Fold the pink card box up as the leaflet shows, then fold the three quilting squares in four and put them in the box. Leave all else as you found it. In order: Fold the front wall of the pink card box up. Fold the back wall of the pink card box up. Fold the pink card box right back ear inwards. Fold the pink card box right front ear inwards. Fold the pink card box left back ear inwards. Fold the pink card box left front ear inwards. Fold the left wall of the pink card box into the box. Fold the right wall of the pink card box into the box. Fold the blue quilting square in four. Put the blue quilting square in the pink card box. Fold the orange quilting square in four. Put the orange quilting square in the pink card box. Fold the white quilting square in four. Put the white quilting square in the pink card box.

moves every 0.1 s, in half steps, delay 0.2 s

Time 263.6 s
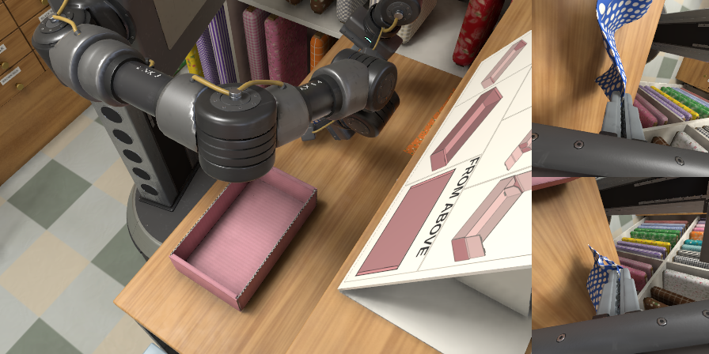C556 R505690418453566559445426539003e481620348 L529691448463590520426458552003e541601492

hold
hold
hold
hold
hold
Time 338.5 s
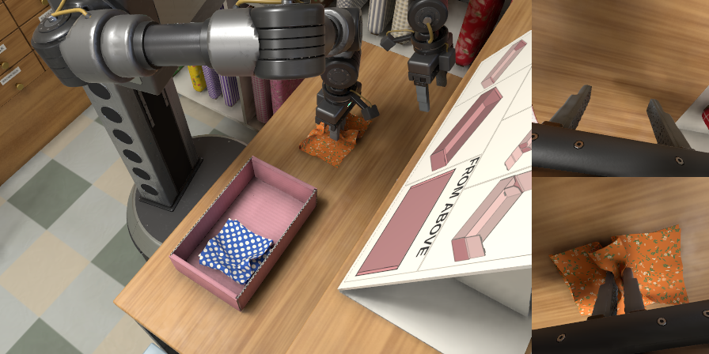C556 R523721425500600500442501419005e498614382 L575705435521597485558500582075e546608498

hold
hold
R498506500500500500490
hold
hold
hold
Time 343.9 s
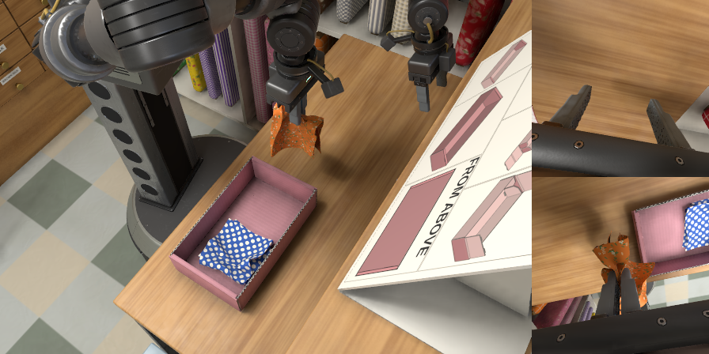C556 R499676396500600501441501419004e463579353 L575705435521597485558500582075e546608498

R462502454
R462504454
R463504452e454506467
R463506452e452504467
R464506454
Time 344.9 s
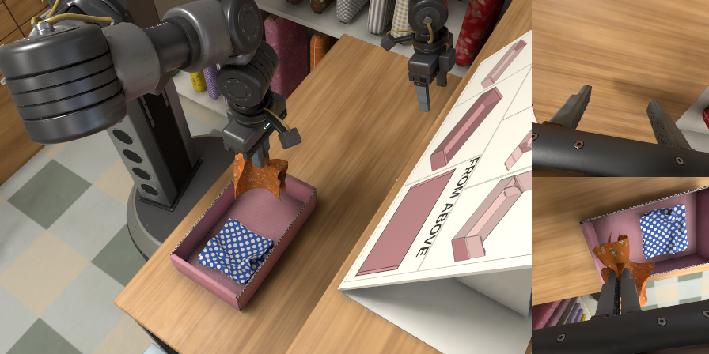C556 R482678376500600501442501419004e442584335 L575705435521597485558500582075e546608498

R471512461
R471514461
R471518463
R473520462e463520480
R473520464
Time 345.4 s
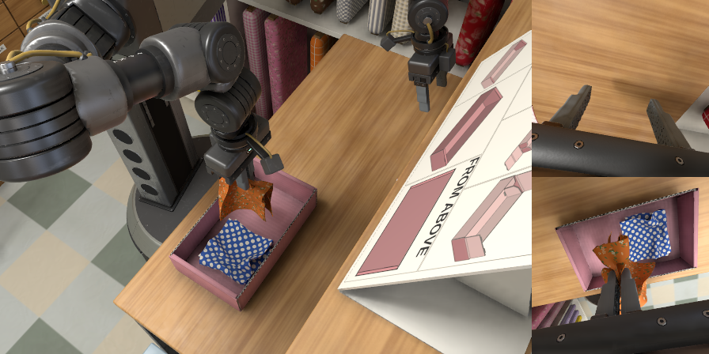C556 R475681366500600501441501419004e432589328 L575705435521597485558500582075e546608498

R475520466
R477520466
R478520468
R480518471
R482516475
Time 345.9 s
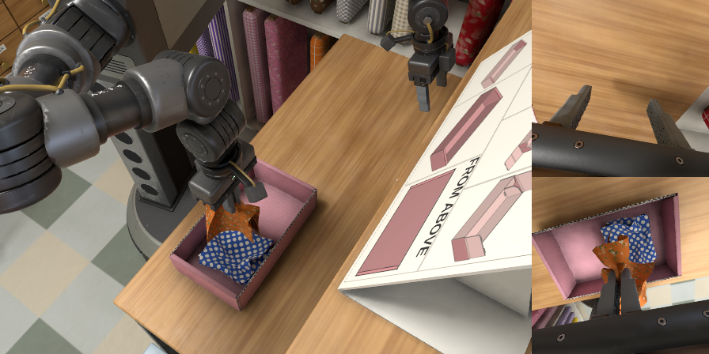C556 R469686357500600501442501419004e423595324 L575705435521597485558500582075e546608498

R483514477
R487512482
hold
hold
hold
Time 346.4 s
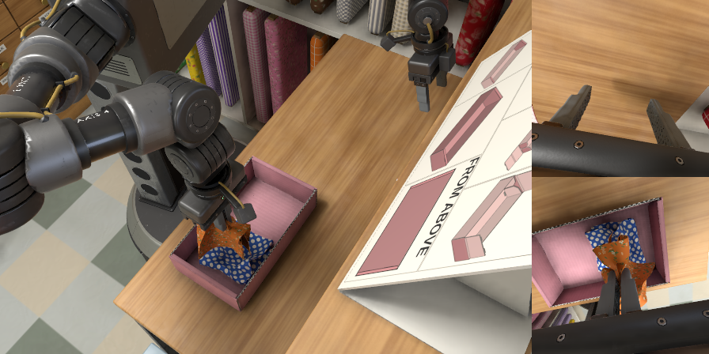C556 R466689353500600501441500419004e418600321 L575705435521597485558500582075e546608498

hold
R498500500
hold
hold
R502506502498500502500
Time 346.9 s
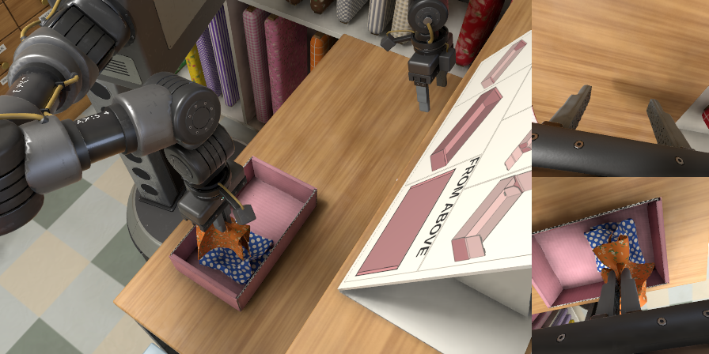C556 R466689353500600500441500419004e418600321 L575705435521597485558500582075e546608498

R503516505
R505526507496500501500
R505532507496500501500
R507534509495500503500
R507532509495500503500e545500509
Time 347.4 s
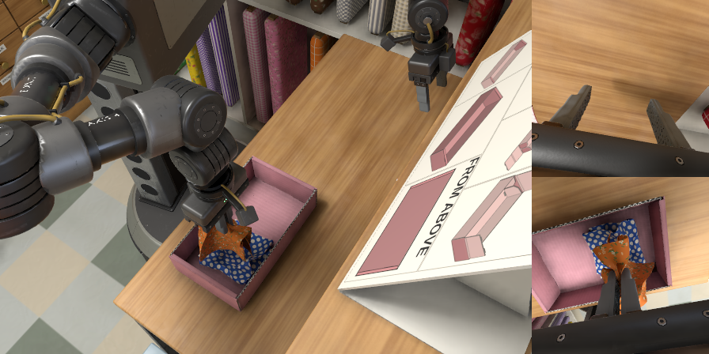C556 R467694354499600498442498419004e423601321 L575705435521597485558500582075e546608498

R508528511495500503500
R508524513495500503500
R508522513493500503500
R510520516493500505500e553510512
R511518518493500505500e553512512
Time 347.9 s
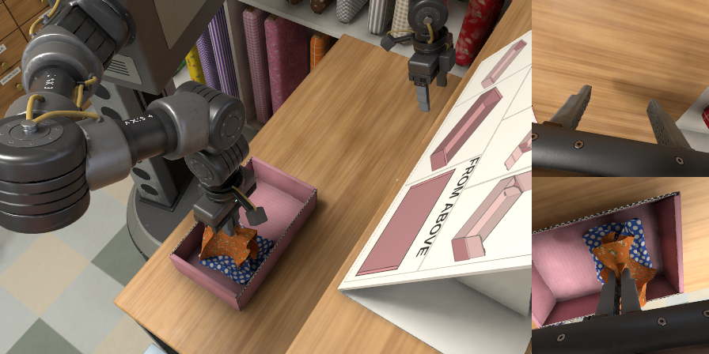C556 R469700356496600494442493419004e434601323 L575705435521597485558500582075e546608498

R513518520493500505500e556518515
R513518518493500505500
R513518520493500505500
R513518520493500505500
R515518520493500503500
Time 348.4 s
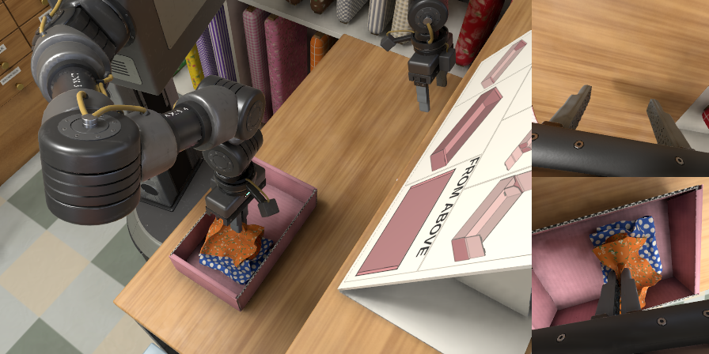C556 R472705361491599488442486420004e447604327 L575705435521597485558500582075e546608498

R515518520493500503500
R515516520493500505500
R515516522493498505500
R515516522493500505500
R515516520493500503500
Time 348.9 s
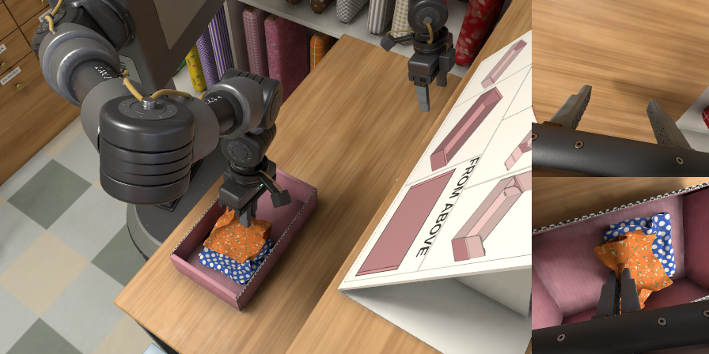C556 R476710366487598482443478421004e461606334 L575705435521597485558500582075e546608498

R513514520493500503500
R513514520495500503500
R513514520495500505500
R513516518495500505500e539506534
R513516518495500503500e540500542
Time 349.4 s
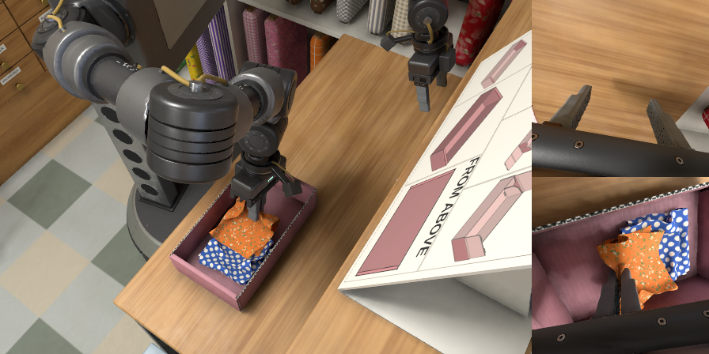C556 R479713371484596478444473422004e471609342 L575705435521597485558500582075e546608498

R513514518495500503500
R511512518495500503500
R509512518495500503500
R510512516495500503500
R510510514496500501500
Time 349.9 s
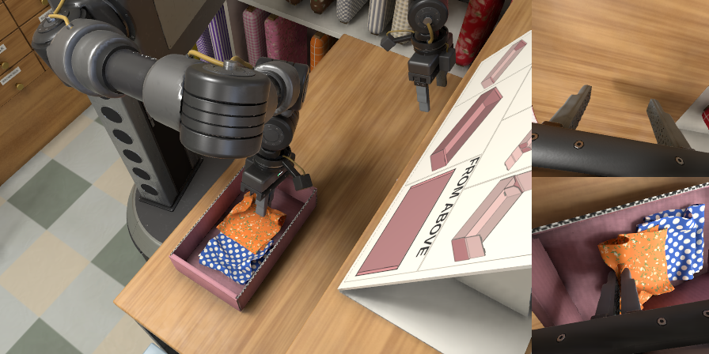C556 R482716375481595475445468423004e480610350 L575705435521597485558500582075e546608498

R508508511496500501500
R505506507
hold
hold
hold
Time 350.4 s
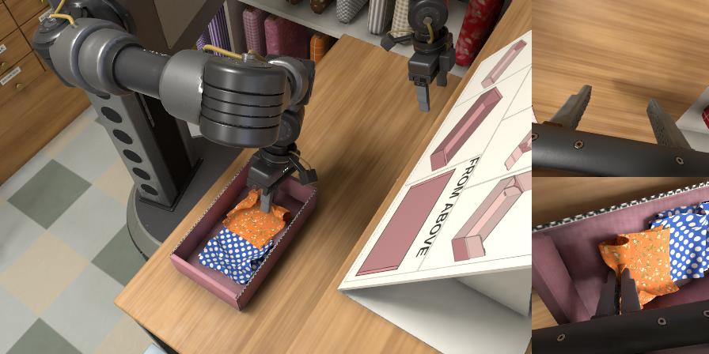C556 R483718377480594472445466424004e484612354 L575705435521597485558500582075e546608498

R500498500500500500510
R500498500500500500504
R500498500500500500510
R500498500
R500496500500500500511
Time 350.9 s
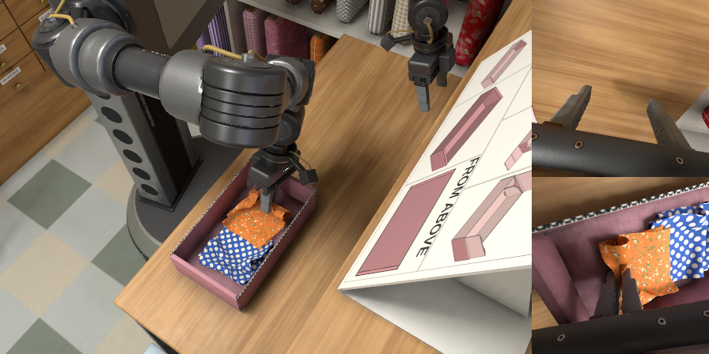C556 R483718377480594472445466424007e483612354 L575705435521597485558500582075e546608498

hold
R500496502
R502498502505500497500
R503498505509500493500
R505498509516500490500
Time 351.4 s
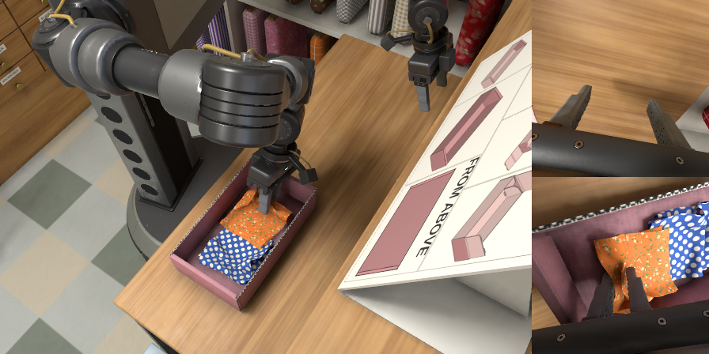C556 R484717377481594473445467423018e483612353 L575705435521597485558500582075e546608498

R506498511518500487500
R508498511520500485500
R508498511520500485500
R508496511520500487500
R508496511518500489500
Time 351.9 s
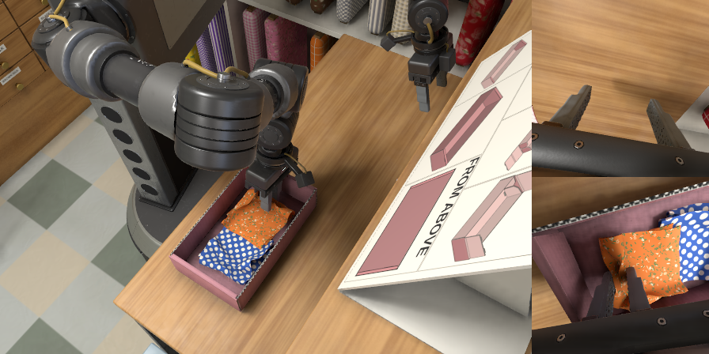C556 R485717380492599489442486420018e474612343 L575705435521597485558500582075e546608498

R506496511516500488500
R505496509516500488500
R505496507514500490500
R503494505509500493500
R502490502507500495500
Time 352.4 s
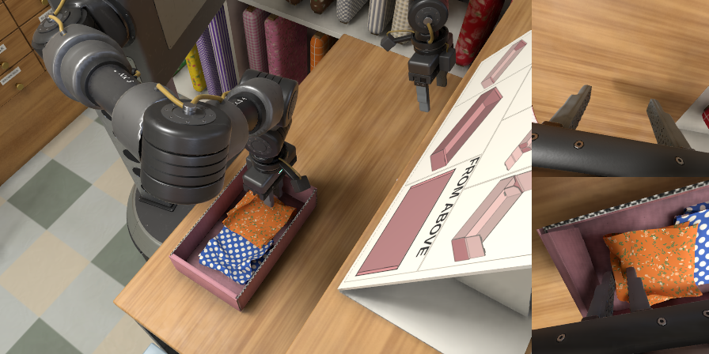C556 R487716382501600501442502419018e465613335 L575705435521597485558500582075e546608498

R500484502505500497503
R498480500e486480496
R498478498502500500504
R498474498500500500500
R498472498
